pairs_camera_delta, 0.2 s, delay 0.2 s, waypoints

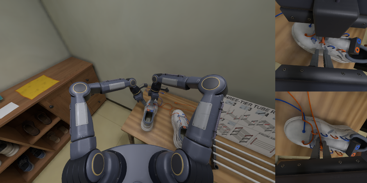R 114 97 757, -14 85 51, 0 52 -85, 8. L 61 101 763, 51 74 44, 0 52 -85, 13. Base. Head 0 49. Camera 1538, 0 -66 -75

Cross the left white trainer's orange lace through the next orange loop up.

R: position x=-4 y=+1 z=+1 rotation rx=-0.1 ry=-0.9 rz=+2.0 grip=-8 | L: position x=+10 y=+6 z=+0 rotation rx=-0.1 ry=+0.8 rz=-1.2 | base forward=+0 left=+0 turn_left=+0.0 | head pan=+0.1 tilt=+0.0
